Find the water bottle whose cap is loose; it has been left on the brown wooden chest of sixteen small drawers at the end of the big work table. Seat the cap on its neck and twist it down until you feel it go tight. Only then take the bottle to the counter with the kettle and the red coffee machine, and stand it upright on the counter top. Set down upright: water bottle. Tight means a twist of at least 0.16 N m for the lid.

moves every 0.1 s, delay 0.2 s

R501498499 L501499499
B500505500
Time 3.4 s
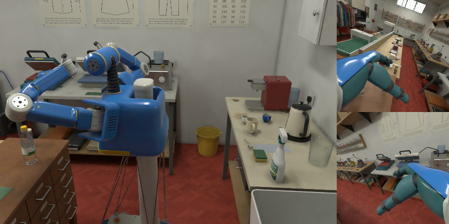C522 R370608727418557500497496600096t515488623i521606624m504606625e451631754 L335612636465553577590496543096t515512623i521394624m504394625e344612538

B498517500
B497532500
R502496489 L502498489 B495545500
B495553500
B495555500
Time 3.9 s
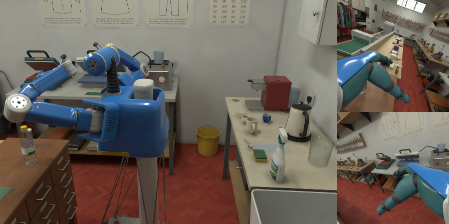C522 R370609714418557500497497600096t515488623i521606624m504606625e450630742 L335612624465553577590496544096t515512623i521394624m504394625e344612525

B495549500
B496538500
B498522500
hold
hold
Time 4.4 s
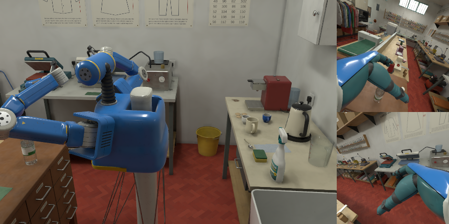C522 R371607688418557501498495600096t515488623i521606624m504606625e451632719 L335612597465552578590495543096t515512623i521394624m504394625e344612504

hold
hold
hold
hold
hold
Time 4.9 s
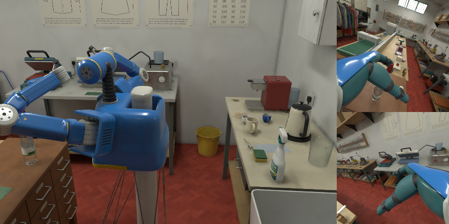C522 R371609694418557500497497600096t515488623i521606624m504606625e451632720 L336612603465553577590496544096t515512623i521394624m504394625e344612504

hold
R501499501 L501499501
hold
hold
R502501499500496501500t500509501i500491501m500491500 L498501490501501501500
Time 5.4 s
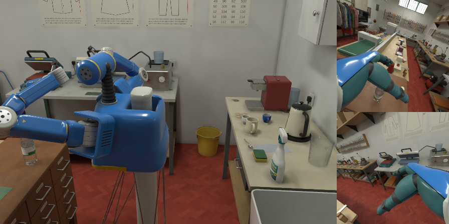C522 R371608692418557500497496600096t515488623i521606624m504606625e451631719 L335612602465553577590496543096t515512623i521394624m504394625e344612504

R503503499500491503500t500512501i500488501m500488500 L495503478503503501500
R504505500500486505500t500513501i500486501m500488500 L491506466504505501500
R504506501500483505500t500512500i500489500m500488500 L489508459505506501500
R503508501500480506500t500511500i500490500m500488500 L486511456506507502500
R501509500501480506500t500507500i500497500m500498500 L486513457506507502500
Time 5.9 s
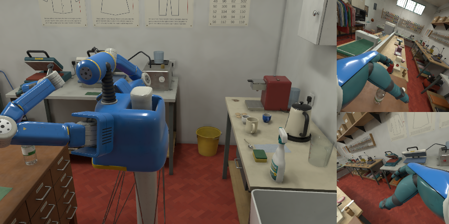C522 R371611693416553486481496598074t515502624i521590626m504592625e458644718 L332615591469549582592495538096t515512623i521394624m504394625e350621488

R499509499501480506500t500504500i500497500m500497500 L486516459506507502500e555533444
R498509498502481505500t500508500i500495500m500497500 L486517461506507502500e560528451
R498508497502481505500t501518498i500488499m500492499 L486520463506507502500e563522459
R497508495503482505500t500503500i500498500m500499500 L487521465505507502500e562514467
R495508493503482506500t500494500i500503500m500500501 L488525469505507502500
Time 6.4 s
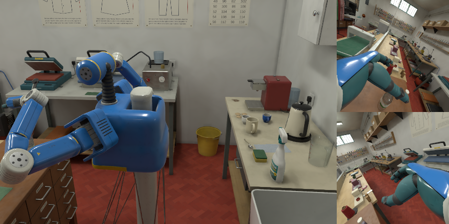C522 R370615691421546459449490586051t515516624i521580625m504583625e461666714 L325622572478539589597495526096t515512623i521394624m504394625e377637461

R493508492504482506500m500502500 L487529471506508502500
R491508490505481506500 L486535474507507501500
R489508487506481505500t500498500 L486538477506507501500
R487508484507481505500 L488541483506506502500
R486508482507482506500 L490542489505506502500
